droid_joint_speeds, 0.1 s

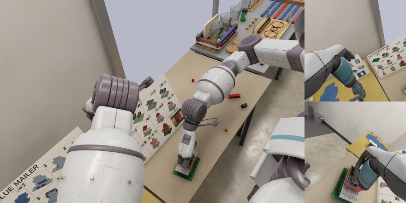R joints 74 34 -93 120 70 -46 -18, 390 116 89, -2 7 -100, -18 98 7, 0, tips 24 49 130, 28 66 132, 9 53 85. L joints 105 80 -66 134 77 -85 53, 520 328 505, 0 0 -100, -100 0 0, 119, tips 22 14 152, 30 -130 154, 6 -130 154. Torso joints 535. Base. Camera 109 517 1052, 50 -46 -74, -76 -64 -12

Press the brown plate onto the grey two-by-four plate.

[0.01, -0.01, 0.01, 0.00, 0.01, -0.01, 0.01, 1.00, -0.008, -0.012, 0.005, 0.000, 0.000, 0.000, 0.000, -0.001, -0.013, 0.00, 0.01, 0.00, 0.00, 0.00, 0.00, 0.00, 0.00, 0.000, 0.000, 0.000, 0.000, 0.000, 0.000, 0.000, 0.000, 0.000, -0.001, 0.000, 0.000, 0.00]
